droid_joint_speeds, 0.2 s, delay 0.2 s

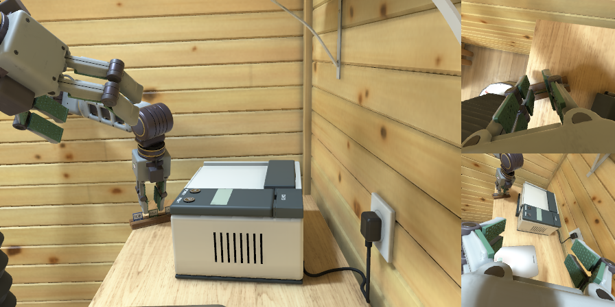R joints 51 45 -31 137 -105 78 0, 452 -36 344, 41 68 -61, 91 -36 22, 112. L joints 37 79 -50 124 69 -103 -21, 395 425 56, -15 30 -94, 89 45 0, 27. Torso joints 355. Camera 625 -514 414, -2 97 -25, 100 1 -4

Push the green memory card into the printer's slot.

[0.00, 0.00, 0.00, 0.00, 0.00, 0.00, 0.00, 0.00, -0.02, 0.03, 0.00, 0.02, 0.00, 0.06, 0.01, 1.00, 0.000]
